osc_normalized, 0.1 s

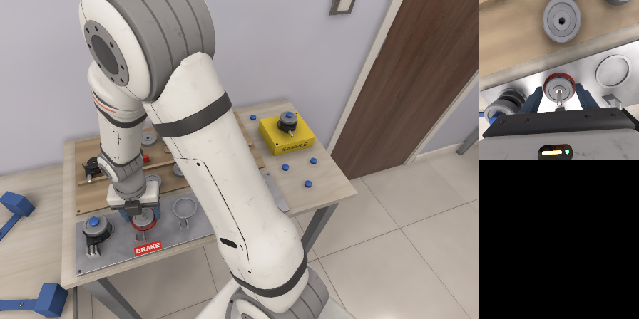R 457 16 910, -1 0 -100, -65 -76 1, 66. Base. Camera 50 155 1594, 39 -52 -76, -74 -66 6

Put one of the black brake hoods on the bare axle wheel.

[0.012, 0.000, 0.071, 0.000, 0.000, 0.000, 0.12, 0.000, 0.000, 0.000]
